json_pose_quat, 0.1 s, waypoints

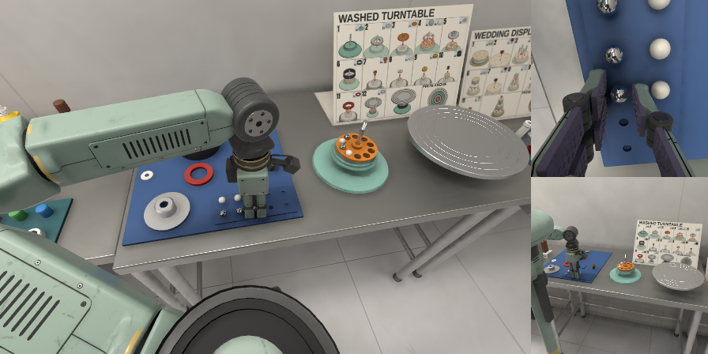R 529 -43 33, 0 0 -100, 99 -12 0, 23. Base. Head -10 50. Camera 232 -13 484, 63 -11 -77, -17 -99 0
{"arm": {"position": [0.529, -0.043, 0.033], "rotation": [0.002, 0.747, 0.664, 0.000], "gripper": 0.023}, "base": [0.000, 0.000, 0.000], "head": [-0.173, 0.874]}

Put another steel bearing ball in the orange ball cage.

{"arm": {"gripper": 0.011}, "head": [-0.172, 0.872]}
